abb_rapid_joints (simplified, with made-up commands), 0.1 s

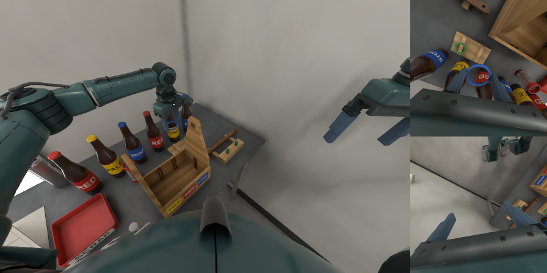R joints 139 73 -115 120 -67 103 -134, 341 -322 336, 0 0 -100, 0 100 0, 110. L joints 88 29 -89 76 84 -91 109, 557 172 176, 3 6 -100, -89 46 0, 54. Torso joints 420. Base. Head 3 45. Camera 111 4 550, 71 4 -70, 5 -100 0
T_ROB_R: MoveAbsJ [139.1,73.2,-114.9,119.9,-67.0,102.6,-133.6], v10, fine, tool0;
T_ROB_R: g_MoveTo 110.0;
T_ROB_L: MoveAbsJ [87.9,29.4,-88.6,76.2,84.3,-91.2,109.4], v10, fine, tool0;
T_ROB_L: g_MoveTo 54.5;
Set_torso [419.6];
Set_base [0.0,0.0,0.0];
Set_head [3.0,44.7];

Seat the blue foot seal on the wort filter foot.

T_ROB_R: MoveAbsJ [139.1,73.2,-114.8,119.8,-67.0,102.6,-133.6], v20, fine, tool0;
T_ROB_L: MoveAbsJ [93.3,30.1,-87.9,76.3,88.1,-95.8,110.9], v300, fine, tool0;
T_ROB_L: g_MoveTo 51.6;
Set_base [-0.2,0.0,0.0];
